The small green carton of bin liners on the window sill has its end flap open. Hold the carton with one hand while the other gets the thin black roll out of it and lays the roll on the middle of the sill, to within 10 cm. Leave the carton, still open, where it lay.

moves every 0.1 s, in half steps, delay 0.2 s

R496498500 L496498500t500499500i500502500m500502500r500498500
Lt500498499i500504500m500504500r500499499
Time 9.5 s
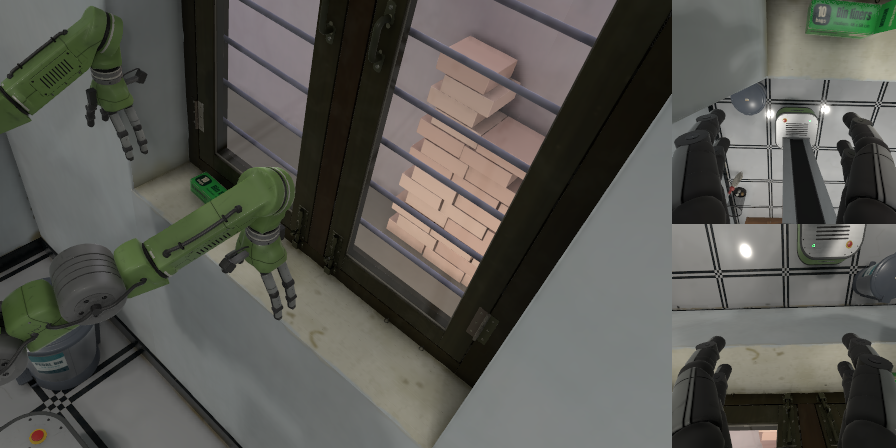C545 R493718419500600500424500565126t518426647i518574647m482574647r482426647e430680382 L403706505500600500576500435126t518574647i518426647m482426647r482574647e351671456

Li500518505m500518505r500499499
R498498498 L498500498t500497500i500518505m500518505r500497500
Lt500495500i500519504m500519504r500495500
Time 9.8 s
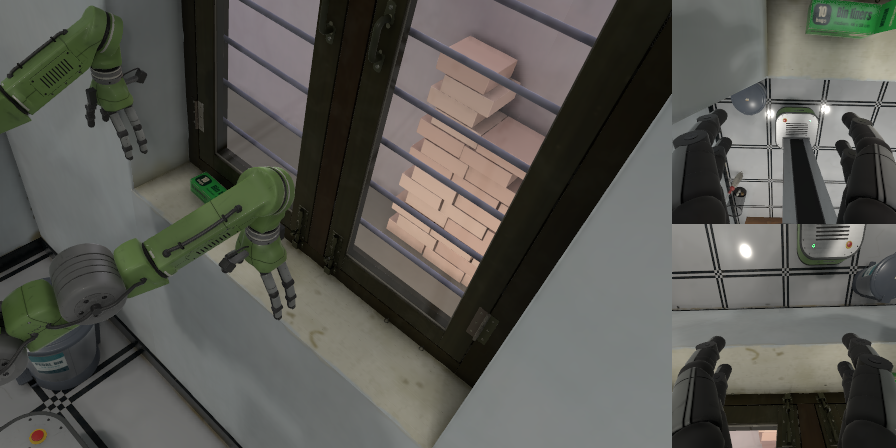C545 R493718419500600500424500565126t518426647i518574647m482574647r482426647e430680382 L403706505500600500576500435124t518572646i518431648m482431648r482572646e351671456

Lt500495500i500519502m500519502r500495500
Lt500494500i500519501m500519501r500494500
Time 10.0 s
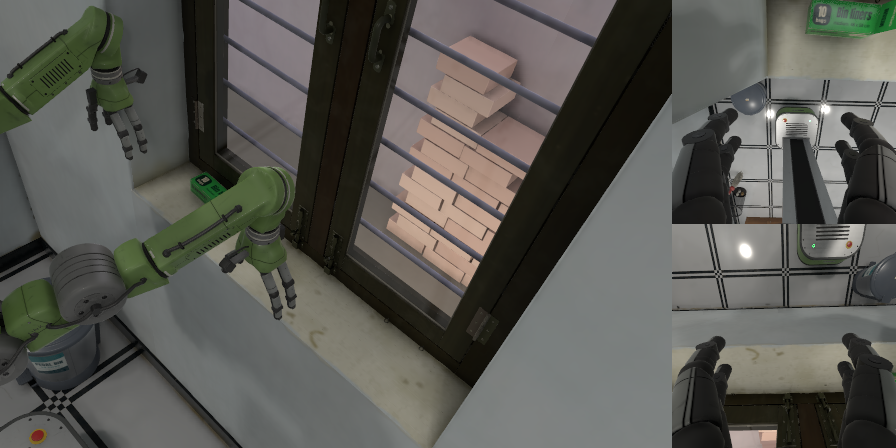C545 R493718419500600500424500565126t518426647i518574647m482574647r482426647e430679382 L404706505500600500576500435109t518570646i518444651m482444651r482570646e351671456

Lt500493500i500519500m500519500
Li500518499m500518499
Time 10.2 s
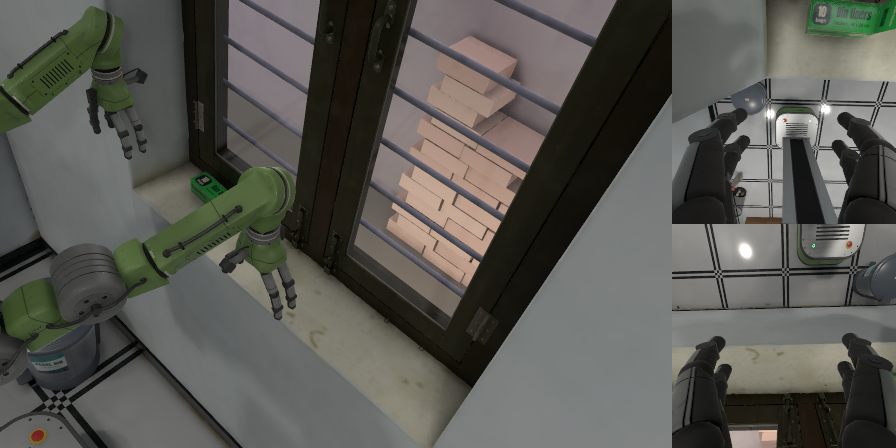C545 R493718419500600500424500565126t518426647i518574647m482574647r482426647e430680382 L404706505500600500576500435094t518566646i518455652m482455652r482566646e351671456

Li500517498m500517498
Li500513497m500513497
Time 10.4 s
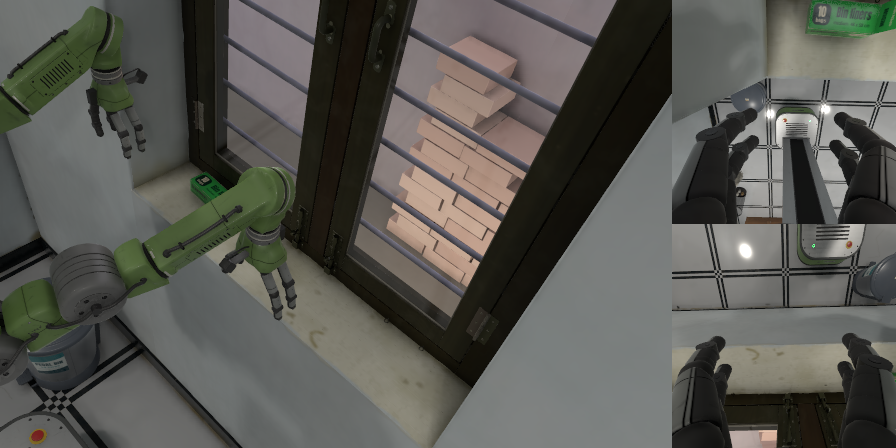C545 R493718419500600500424500565126t518426647i518574647m482574647r482426647e430680382 L404706505500600500576500435079t518561646i518466652m482466652r482564646e351671456

Li500510497m500510497
Li500507497m500507497
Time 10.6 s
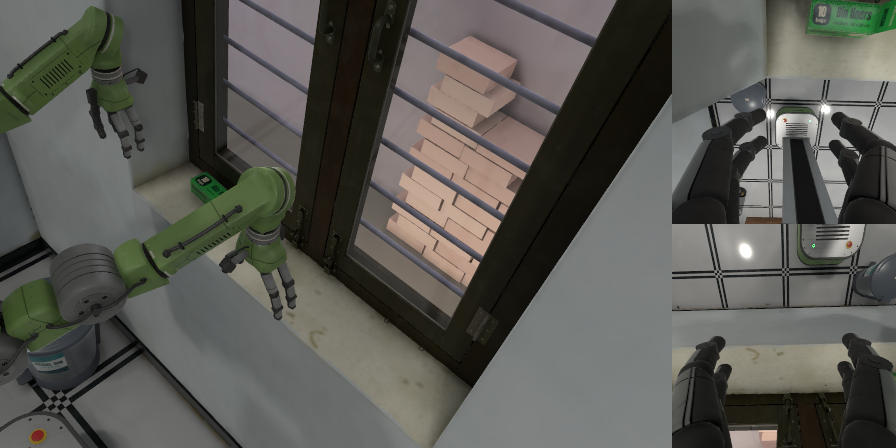C545 R493718419500600500424500565126t518426647i518574647m482574647r482426647e430680382 L404706505500600500576500435069t518561646i518476650m482476650r482564646e351671456

Li500505497m500505497
Lt500501500
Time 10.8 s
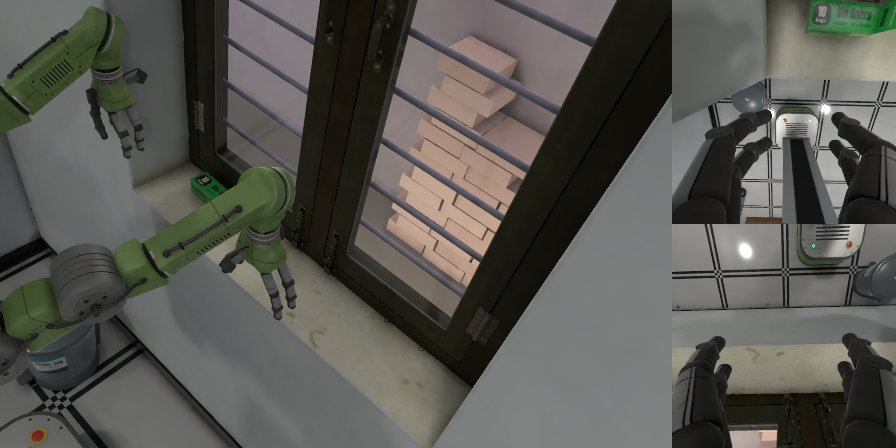C545 R493718419500600500424500565126t518426647i518574647m482574647r482426647e430680382 L404706505500600500576500435064t518561646i518480648m482480648r482564646e351671456

Li500502499m500502499
L496498500
hold
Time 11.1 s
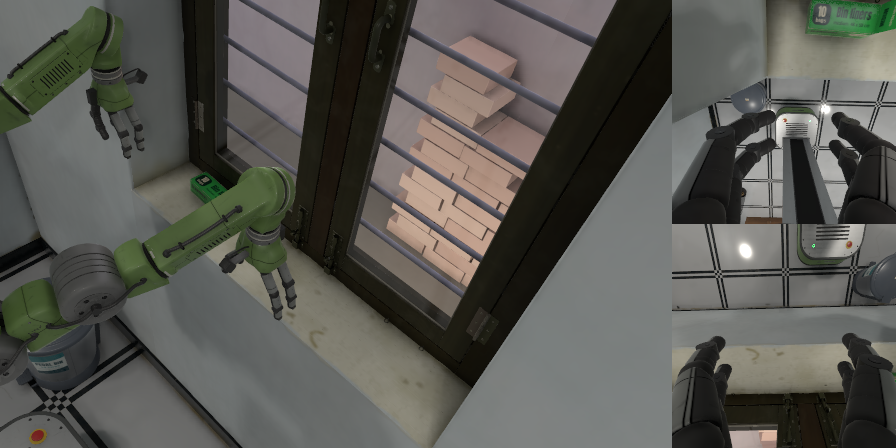C545 R493718419500600500424500565126t518426647i518574647m482574647r482426647e430680382 L403706505500600500576500435062t518562646i518484646m482484646r482564646e351671456

hold
Rt500501500i500499500m500499500r500501500
Rt500501499i500497500m500497500r500503500
Rt500515505i500482505m500482505r500518505
Rt500529507i500482505m500482505r500518505
Rt500529506i500481504m500481504r500519504
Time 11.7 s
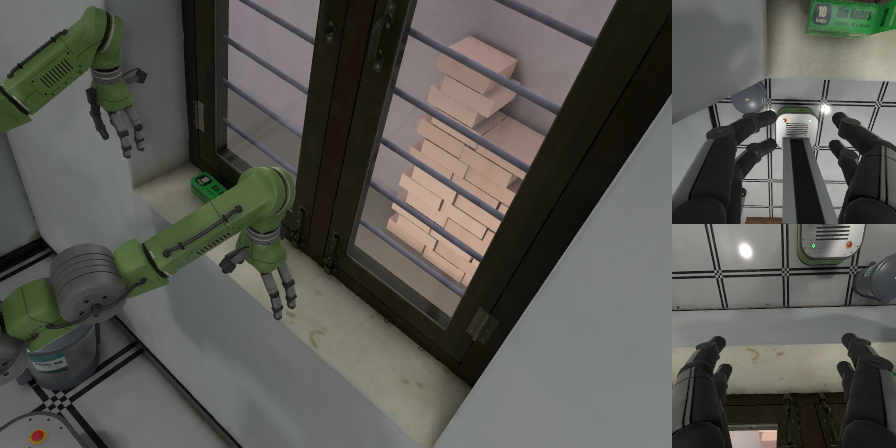C545 R493718419500600500424500565126t518428646i518571647m482571647r482429647e430680382 L403706505500600500576500435061t518562646i518484646m482484646r482564646e351671456

Rt500530503i500481502m500484502r500516502
Rt500528500i500481502m500487501r500513501
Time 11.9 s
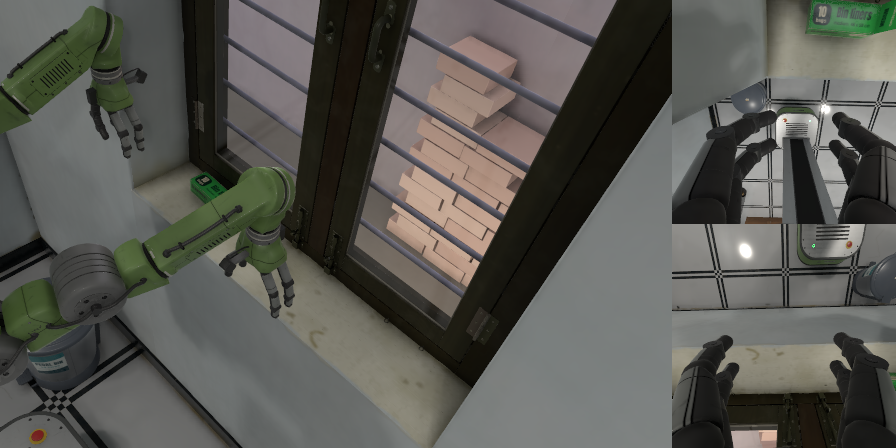C545 R493718419500600500424500565096t518446652i518558651m482558651r482442651e430680382 L403706505500600500576500435061t518562646i518484646m482484646r482564646e351671456

Rt500523498i500481500m500489500r500511500
Rt500516497i500481499m500492499r500508499
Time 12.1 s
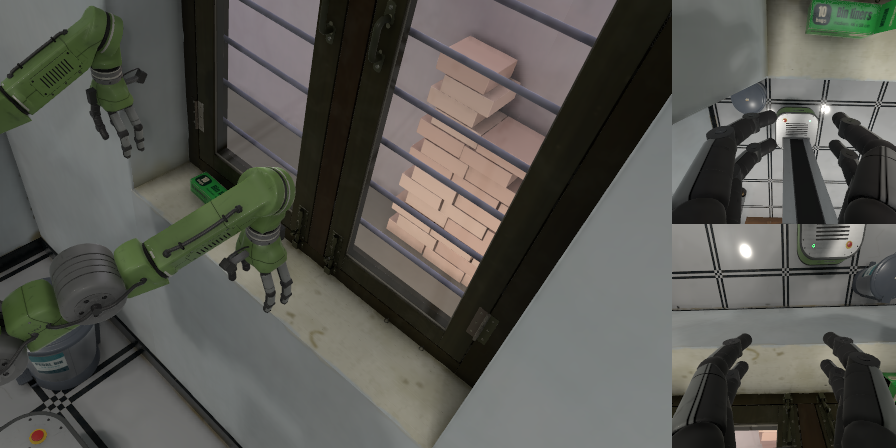C545 R493718419500600500424500565069t518463654i518548652m482549652r482451652e430680382 L403706505500600500576500435061t518562646i518484646m482484646r482564646e351671456

Rt500511495i500482498m500494499r500506499
Rt500510495i500482497m500494499r500506499
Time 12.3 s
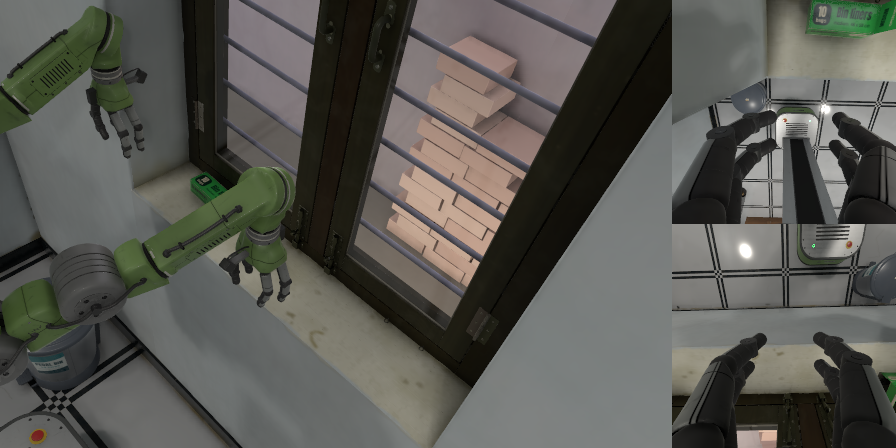C545 R493718419500600500424500565042t518479653i518537652m482543652r482457652e430680382 L403706505500600500576500435061t518562646i518484646m482484646r482564646e351671456

Ri500483496m500494498r500506498
Ri500486496m500495498r500505498
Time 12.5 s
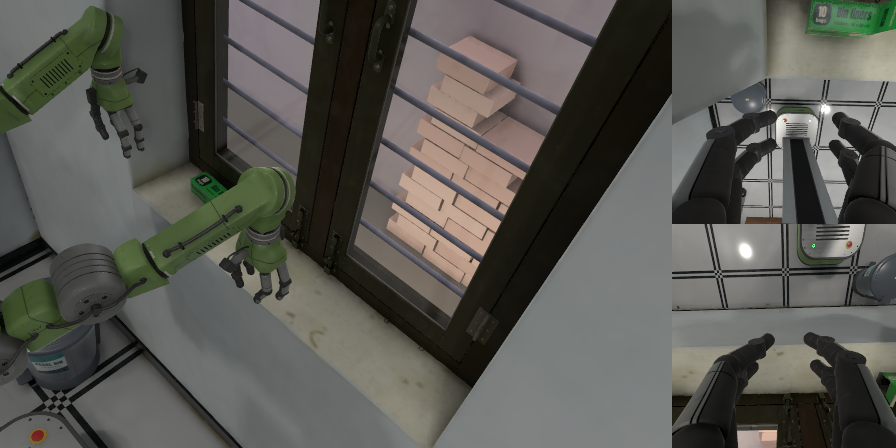C545 R493718419500600500424500565024t518485650i518526651m482539651r482461651e430680382 L403706505500600500576500435061t518562646i518484646m482484646r482564646e351671456

Rt500501499m500495498r500505498
Rm500495498r500505498
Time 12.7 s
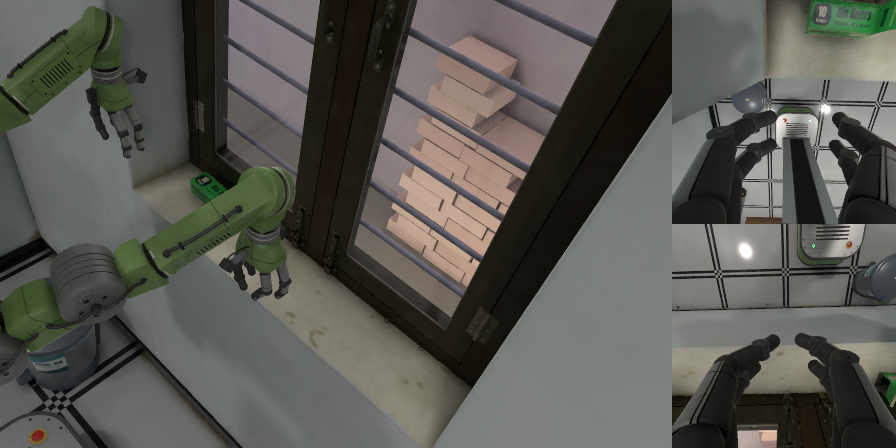C545 R493718419500600500424500565010t518490647i518516649m482535650r482465650e430680382 L403706505500600500576500435061t518562646i518484646m482484646r482564646e351671456

R496498498m500495497r500505497
R494496497m500496498r500504498
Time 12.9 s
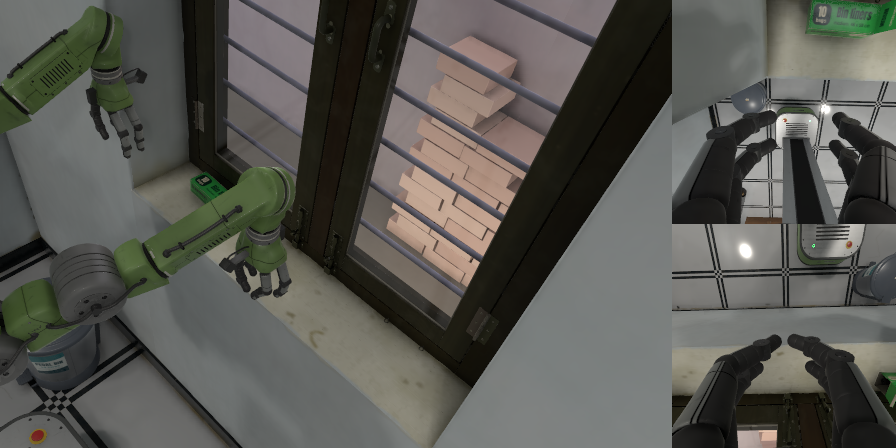C545 R493718419500600500424500565004t518491647i518510647m482533649r482467649e430680382 L403706505500600500576500435061t518562646i518484646m482484646r482564646e351671456

hold
R496498500
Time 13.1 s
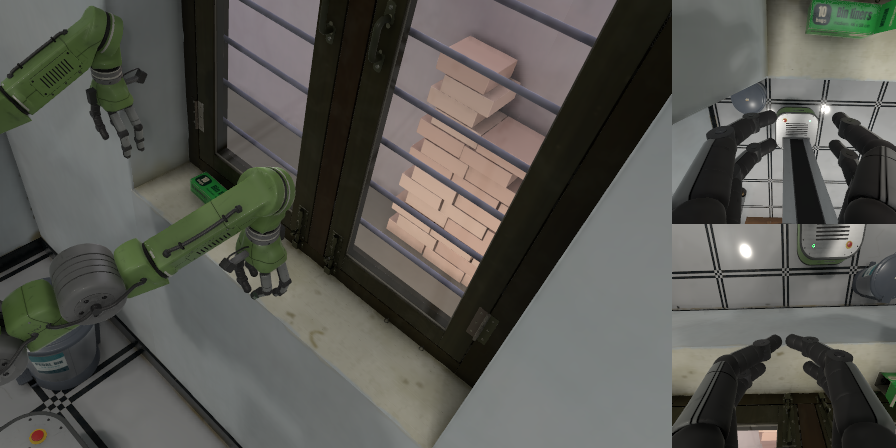C545 R493718419500600500424500565003t518491647i518510647m482529647r482471647e430679382 L403706505500600500576500435061t518562646i518484646m482484646r482564646e351671456

hold
hold
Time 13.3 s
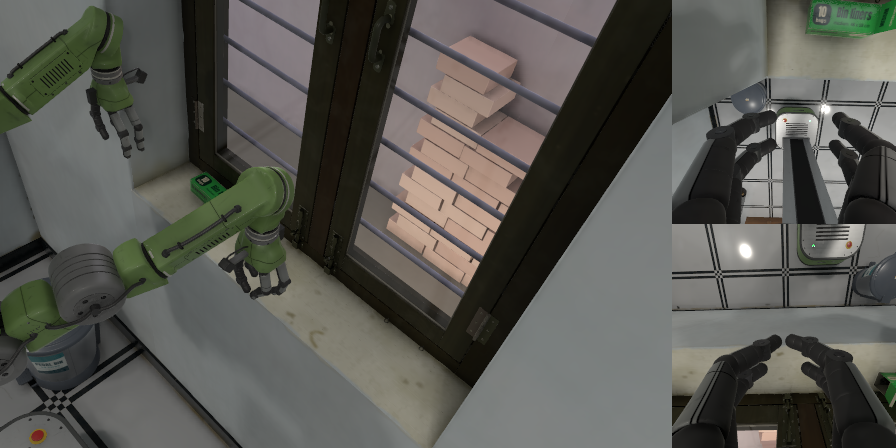C545 R493718419500600500424500565003t518491647i518510647m482528647r482472647e430679382 L403706505500600500576500435061t518562646i518484646m482484646r482564646e351671456

R486504517501490486500e483532504 L510502485500484496500t500502500e502500500
R476510534501480474500e481530504 L523508472501470494500e507520491
R468512537501476470500 L525510468501464494500
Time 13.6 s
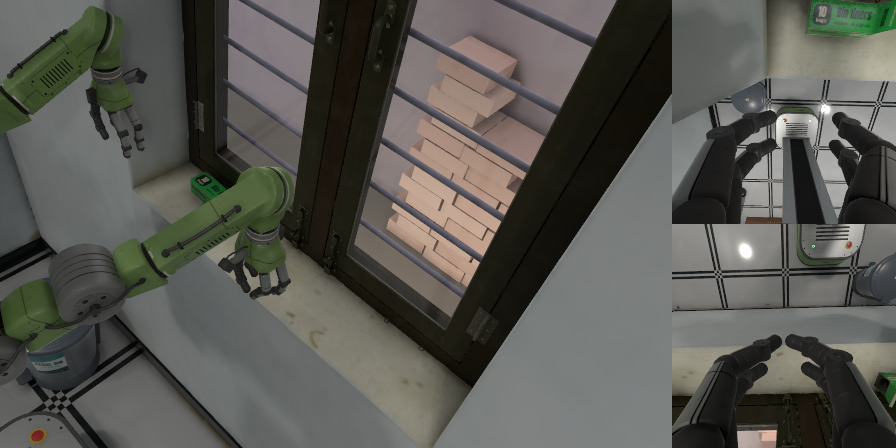C545 R493718419501600500424501565003t518491647i518510647m482528647r482472647e428682382 L404706505500600500577500436062t518562646i518484646m482484646r482564646e350671455

R466510537501476468500 L527512475501464494500t500501500
R468512537501476468500 L528514479501464494500
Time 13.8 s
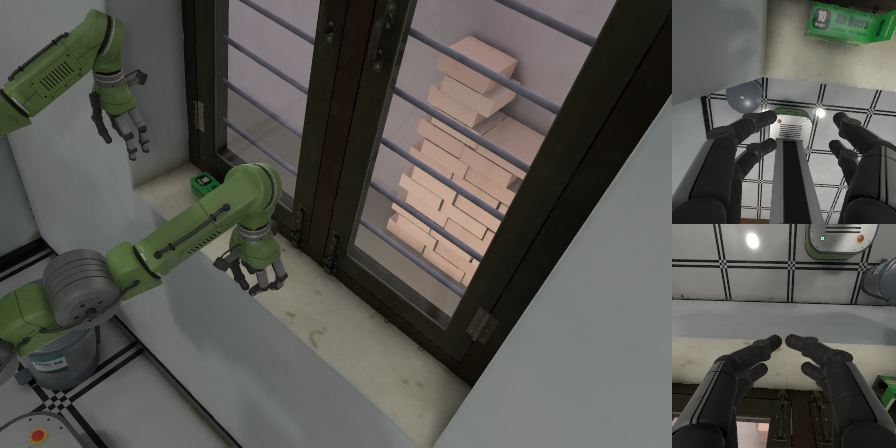C545 R491719424511599501419509558003t518491647i518510647m482528647r482472647e423687382 L407708502502600500584498446063t518563646i518484646m482484646r482564646e352675454

R470516537501476470500 L530518485501464494500
R472518537503476472500 L531520489501464494500
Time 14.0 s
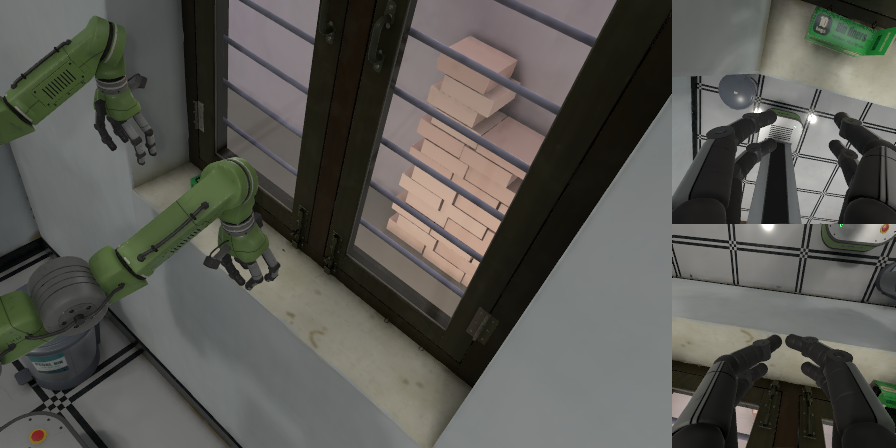C545 R488720428524597503416519550003t518491647i518510647m482528647r482472647e417693381 L410709499504600501591497459064t518564646i518484646m482484646r482564646e353678453

R472518537503476472500 L531520491501464494500
R470518537501476470500e479524492 L529522495501464494500e516524502
